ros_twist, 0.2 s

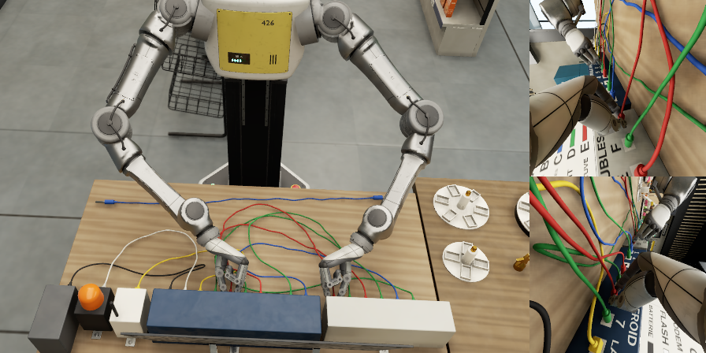R 779 -28 50, 83 0 -56, 0 100 0, 1, tips 16 38 135, 18 60 136, 7 49 67, -11 46 60. L 779 242 50, 83 -1 -56, 1 100 0, 0, tips 16 -38 135, 18 -61 136, 7 -48 68, -11 -47 60. Base. Camera 1386 49 1246, -65 0 -76, -3 100 3

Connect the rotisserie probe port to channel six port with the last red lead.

right_twist: {linear: {x: 0.000, y: 0.000, z: 0.000}, angular: {x: 0.00, y: 0.00, z: 0.00}}
right_gripper: {position: 0.000}
right_thumb: {thumb_x: -0.005, thumb_y: 0.003, thumb_z: 0.000}
right_index: {index_x: 0.000, index_y: 0.000, index_z: 0.000}
right_middle: {middle_x: 0.000, middle_y: 0.000, middle_z: 0.000}
right_ring: {ring_x: 0.000, ring_y: 0.000, ring_z: 0.000}
left_twist: {linear: {x: 0.002, y: 0.001, z: -0.001}, angular: {x: 0.00, y: 0.00, z: 0.00}}
left_gripper: {position: 0.000}
left_thumb: {thumb_x: 0.000, thumb_y: 0.000, thumb_z: 0.000}
left_index: {index_x: 0.000, index_y: 0.000, index_z: 0.000}
left_middle: {middle_x: 0.000, middle_y: 0.000, middle_z: 0.000}
left_ring: {ring_x: 0.000, ring_y: 0.000, ring_z: 0.000}
cmd_vel: {linear: {x: -0.002, y: 0.000}, angular: {z: 0.00}}
